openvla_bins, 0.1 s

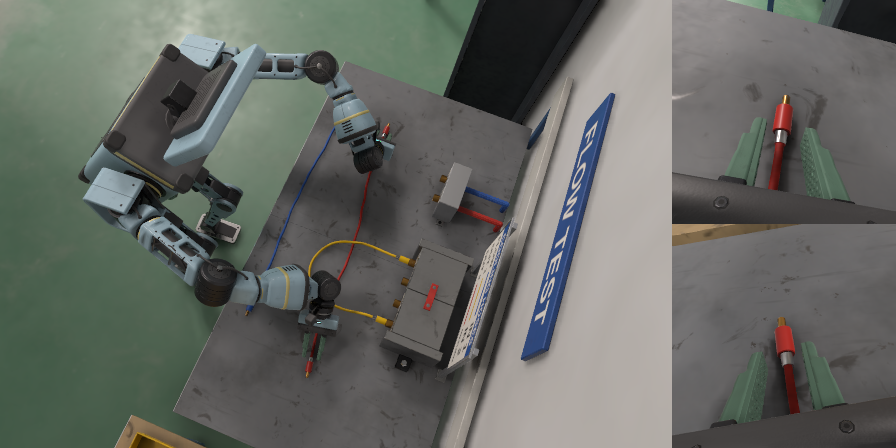R -69 372 1689, -19 96 20, -98 -20 3, 32. L 159 -297 1972, 29 -49 82, 92 38 -10, 32. Base. Camera 1737, 5 -38 -93

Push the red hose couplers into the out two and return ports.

128 130 131 128 128 128 74 128 129 131 128 128 128 74 128 128 128
